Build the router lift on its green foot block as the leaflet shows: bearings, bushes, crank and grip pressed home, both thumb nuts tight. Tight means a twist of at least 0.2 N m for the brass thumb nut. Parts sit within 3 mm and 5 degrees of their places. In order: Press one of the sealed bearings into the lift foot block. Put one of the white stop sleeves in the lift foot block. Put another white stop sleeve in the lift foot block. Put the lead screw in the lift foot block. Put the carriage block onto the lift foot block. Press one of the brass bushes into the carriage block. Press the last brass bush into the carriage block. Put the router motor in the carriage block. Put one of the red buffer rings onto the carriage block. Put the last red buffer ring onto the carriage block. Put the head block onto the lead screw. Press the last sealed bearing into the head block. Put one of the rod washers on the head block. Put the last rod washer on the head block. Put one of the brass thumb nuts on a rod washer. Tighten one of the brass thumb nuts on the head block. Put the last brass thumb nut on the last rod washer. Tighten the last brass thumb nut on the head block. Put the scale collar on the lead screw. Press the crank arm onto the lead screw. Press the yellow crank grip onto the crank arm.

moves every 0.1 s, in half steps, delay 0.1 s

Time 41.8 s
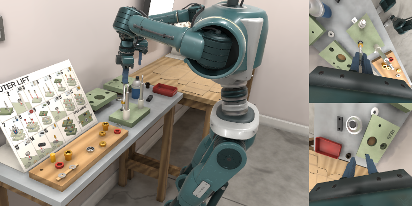C525 R485638665500600500401500485030e558566664 L478636591499600499524499403009e483554522

hold
hold
hold
R496504491500502500500 L500486500
R487508473500508500500 L500464500
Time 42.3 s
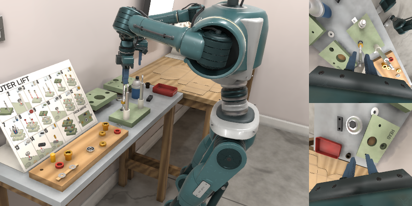C525 R485638665500600500401500485030e558566664 L478636591499600499524499403024e483554522

R476516450500514500500 L495438495499500504500
R465522431500518500500 L489420485498500510500
R460526420500522500500 L479438463497500516500
R457528413500524500500 L468484428494500521500
R457528411500524500500 L459522404493500525500
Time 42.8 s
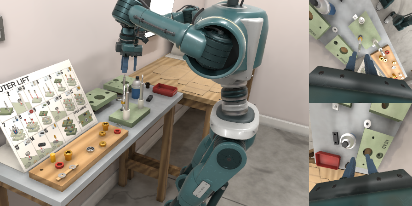C525 R478642652500600500400500499030e550569661 L476621587492600498524500403024e482543518

R457528411500524502500 L456532397493500525500e486466442
R457528413500524502500 L458532397493500525515
R457530413500526500500 L458530397493500525500
R457528413500524500500 L458532397495500523500
R457528411500524500500e442516445 L459532395495500523500e481508437
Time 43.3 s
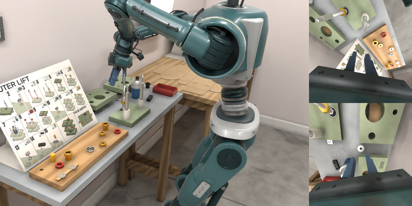C525 R466650628500600500402500521030e535574651 L465628561469595492523499403024e478535503

R458528416500524502500 L461534396493500523500e471538422
R460526420500522502500 L460534398493500523500e471558414
R465524431500518500500 L460536398494500521500e477568405
R474516448500514500500 L460536398494500519500e486572399
R486508470500508502500 L462538398494500517500e497570397
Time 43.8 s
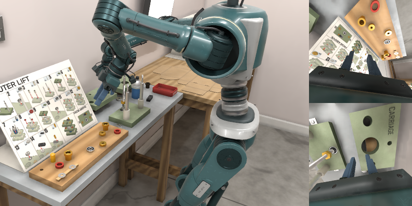C525 R455657607500600500409500541030e521580636 L454637534450586488523500403039e472544481

R494502489500504502500 L464538400497500516500e508564402
L462538400497500516500e517554408
Re500500500 L462540400495500515500e525548411
L464538400495500515500e530546414
L465536403497500514500e538544418
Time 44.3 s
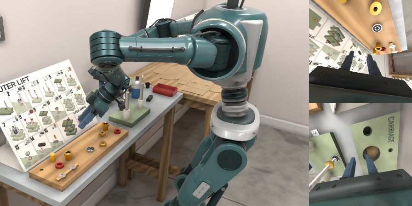C525 R454658603500600500411500545030e519581633 L444648507438577485523500403039e474560455

R502502500 L470534418498500512500e534534434
L476522440498500510500e525520458
L487514465e512508480
L495506487
hold
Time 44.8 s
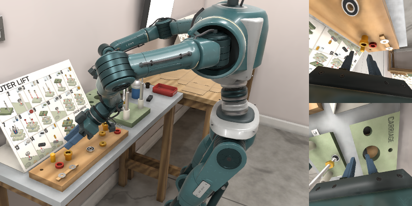C525 R454658603500600500411500545030e519580633 L437655488431571484523500403039e481567440

R500500500
hold
R500508500
R498522500
R498530500
R500528500
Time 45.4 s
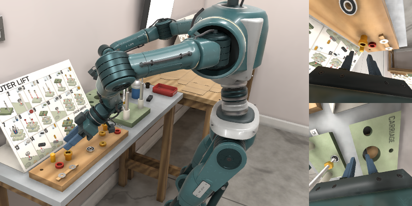C525 R453660603500600500411500545030e519582632 L436655488431571484523500403039e482567440

R500524500502498500500
R498520500
R500514500
hold
R500502500
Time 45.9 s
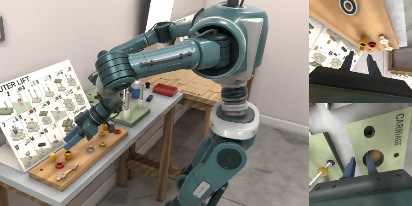C525 R453666603500600501410500544030e518585630 L436655488431571484523500403039e481567440

hold
R500500500500500500470
hold
hold
hold
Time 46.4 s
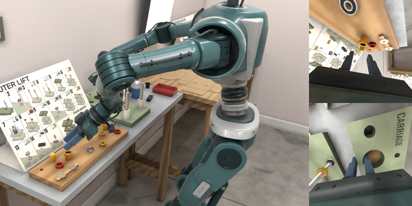C525 R453667603500600501410499544018e518585630 L436655488431571484523500403039e481567440

hold
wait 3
R498478500 L500512498
R500452498 L502526498
R501422496 L502530500
R504404491500500500500 L502526500
